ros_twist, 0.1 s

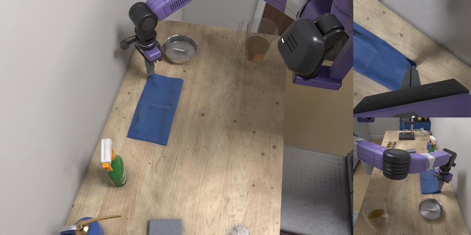R 883 -41 49, -1 0 -100, 73 -68 0, 1. Camera 608 677 950, 12 -50 -86, -98 -22 -1

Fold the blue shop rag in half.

twist: {linear: {x: 0.013, y: -0.007, z: -0.092}, angular: {x: 0.01, y: -0.02, z: -0.05}}
gripper: {position: 0.000}
